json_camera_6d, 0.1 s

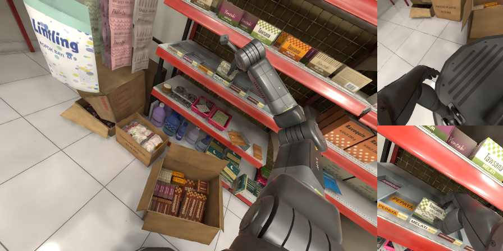R 203 -258 651, -21 26 94, 59 -73 33, 23, tips 15 30 124, 24 68 125, 6 68 125, -10 43 56, -22 42 51. L -312 623 354, 0 78 62, 51 53 -67, 96, tips 15 12 123, 21 -106 124, 4 -106 125, -13 -107 122, -28 -104 102. Base. Head -48 29. Camera 1051, 34 -63 -70
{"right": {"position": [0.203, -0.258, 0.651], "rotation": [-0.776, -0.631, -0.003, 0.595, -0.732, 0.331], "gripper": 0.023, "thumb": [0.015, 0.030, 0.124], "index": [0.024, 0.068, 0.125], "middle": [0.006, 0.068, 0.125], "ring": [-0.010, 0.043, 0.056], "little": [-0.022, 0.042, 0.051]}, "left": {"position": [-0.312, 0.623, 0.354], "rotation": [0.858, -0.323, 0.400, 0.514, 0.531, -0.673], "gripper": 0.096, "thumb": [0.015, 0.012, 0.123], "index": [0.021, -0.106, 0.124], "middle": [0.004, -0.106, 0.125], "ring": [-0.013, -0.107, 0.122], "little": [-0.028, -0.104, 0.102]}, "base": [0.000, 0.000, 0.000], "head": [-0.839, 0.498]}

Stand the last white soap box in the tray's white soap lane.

{"right": {"position": [0.207, -0.254, 0.655], "rotation": [-0.779, -0.627, 0.011, 0.585, -0.721, 0.372], "gripper": 0.009, "thumb": [0.020, 0.068, 0.106], "index": [0.021, 0.048, 0.119], "middle": [0.005, 0.049, 0.117], "ring": [-0.010, 0.043, 0.056], "little": [-0.022, 0.042, 0.051]}, "left": {"position": [-0.312, 0.623, 0.354], "rotation": [0.858, -0.323, 0.400, 0.514, 0.531, -0.673], "gripper": 0.096, "thumb": [0.015, 0.012, 0.123], "index": [0.021, -0.106, 0.124], "middle": [0.004, -0.106, 0.125], "ring": [-0.013, -0.107, 0.122], "little": [-0.028, -0.104, 0.102]}, "base": [0.000, 0.000, 0.000], "head": [-0.839, 0.498]}
